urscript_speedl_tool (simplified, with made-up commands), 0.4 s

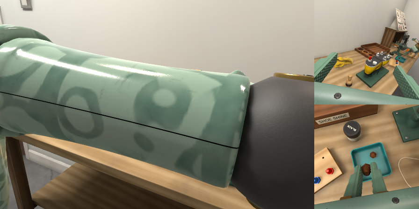R 213 320 507, 32 83 46, 87 -7 -48, 17. L -528 134 793, 97 7 25, 25 1 -97, 110. Base. Camera 1189, 1 38 92, 100 -3 0

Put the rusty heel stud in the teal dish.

right: speedl(in_tool([-0.030, 0.015, 0.046, -0.01, 0.06, 0.25]), a=5)
right: rq_move(255)
left: speedl(in_tool([0.000, 0.000, 0.000, 0.00, 0.00, 0.00]), a=5)
left: rq_move(0)
set_base([0.000, 0.000, 0.000])
